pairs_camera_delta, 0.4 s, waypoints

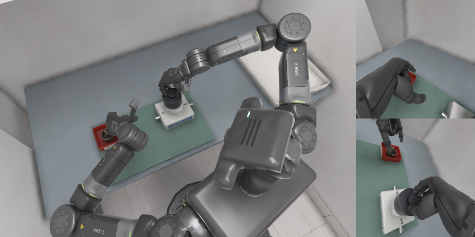R -26 -106 959, 5 49 87, -96 -20 17, 30, tips 15 25 124, 22 71 125, 4 70 125, -12 66 122, -28 68 109. L -210 -9 904, 14 -18 97, 98 18 -11, 47, tips 15 -4 125, 15 -89 126, 6 -44 74, -10 -40 66, -22 -39 59. Base. Camera 1825, 0 -48 -88

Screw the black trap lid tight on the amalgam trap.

R: position x=+0 y=+1 z=+6 rotation rx=-0.2 ry=+0.2 rz=+0.1 grip=-15 thumb thumb_x=+5 thumb_y=+38 thumb_z=-16 index index_x=-2 index_y=-25 index_z=-9 middle middle_x=+0 middle_y=-15 middle_z=-5 ring ring_x=+0 ring_y=-1 ring_z=+0 little little_x=+0 little_y=+0 little_z=+0 | L: position x=-5 y=+2 z=-1 rotation rx=+0.0 ry=-0.1 rz=+0.0 grip=+1 thumb thumb_x=+0 thumb_y=+0 thumb_z=+0 index index_x=+0 index_y=+0 index_z=+0 middle middle_x=+0 middle_y=+0 middle_z=-1 ring ring_x=+0 ring_y=+0 ring_z=+0 little little_x=+0 little_y=+0 little_z=+0 | base forward=+0 left=+0 turn_left=+0.0
